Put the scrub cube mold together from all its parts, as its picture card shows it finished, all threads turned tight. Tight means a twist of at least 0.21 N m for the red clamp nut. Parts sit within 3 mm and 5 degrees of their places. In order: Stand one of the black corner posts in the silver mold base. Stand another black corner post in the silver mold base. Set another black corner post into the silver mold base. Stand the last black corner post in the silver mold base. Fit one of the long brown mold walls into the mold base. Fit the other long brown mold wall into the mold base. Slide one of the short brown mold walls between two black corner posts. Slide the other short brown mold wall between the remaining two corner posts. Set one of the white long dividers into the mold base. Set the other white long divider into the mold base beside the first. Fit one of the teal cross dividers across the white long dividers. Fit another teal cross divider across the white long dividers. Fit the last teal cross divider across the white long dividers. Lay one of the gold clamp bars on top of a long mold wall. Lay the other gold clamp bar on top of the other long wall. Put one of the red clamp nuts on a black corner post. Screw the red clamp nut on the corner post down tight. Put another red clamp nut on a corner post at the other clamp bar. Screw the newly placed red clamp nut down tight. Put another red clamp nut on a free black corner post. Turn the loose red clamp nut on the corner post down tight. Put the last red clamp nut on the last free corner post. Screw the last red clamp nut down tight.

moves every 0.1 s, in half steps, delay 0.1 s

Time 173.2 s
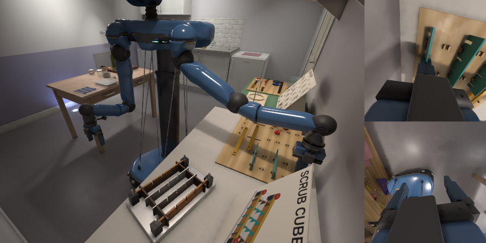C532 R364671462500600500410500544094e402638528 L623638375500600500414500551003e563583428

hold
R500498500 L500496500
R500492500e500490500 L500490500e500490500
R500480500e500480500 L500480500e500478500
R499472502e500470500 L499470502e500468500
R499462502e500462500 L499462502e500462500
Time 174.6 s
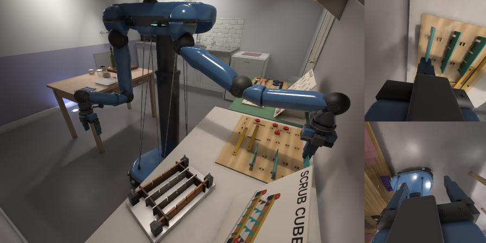C532 R364649462500600500410500544094e401617528 L623616375500600500414500551003e563562428

R500458500e500458500 L500456500e500458500
R500456500e500458500 L500456500e500458500
R500456500e500458500 L500456500e500456500
R500458500e500458500 L500458500e500456500
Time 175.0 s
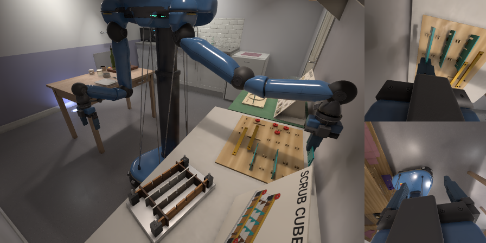C532 R364639462500600500410500544094e401608528 L623606375500600500414500551003e563553428

R500458500e500458500 L500458500e500458500
R500456500e500458500 L500456500e500458500
R500456500e500458500 L499456502e500456500
R499458502e500458500 L499456502e500456500
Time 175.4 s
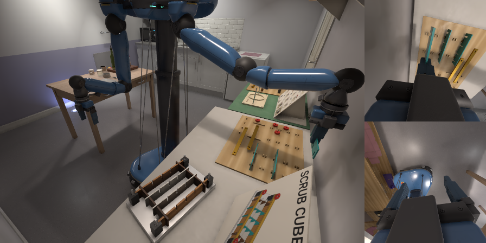C532 R364630462500600500410500544094e401598527 L623596375500600500414500551003e563543428

R499458502e500458500 L500458500e500458500
R500458500e500458500 L500458500e500458500
R500460500e500458500 L500458500e500458500
R500466500e501460502 L500464500e500460500
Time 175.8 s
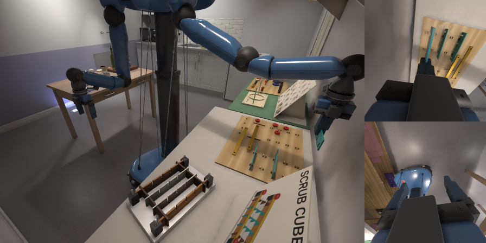C532 R364620462500600500410500544094e401589528 L623587375500600500414500551003e563534428

R500474500e503462503 L500474500e500464500
R500484500e501476502 L500484500e500476500
hold
hold
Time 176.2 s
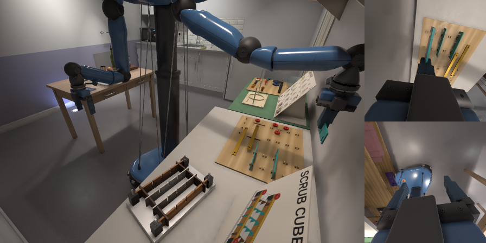C532 R364615462500600500410500544094e402581528 L623581375500600500414500551003e563526428

L500496500
hold
hold
L482504497500498500500
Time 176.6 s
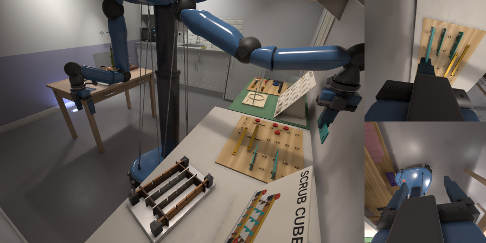C532 R364615462500600500410500544094e402581528 L623581375500600500414500551003e563526428

L465508492500496500500
L439516487500490500500
L420520481500480500500
L407526478502476501500
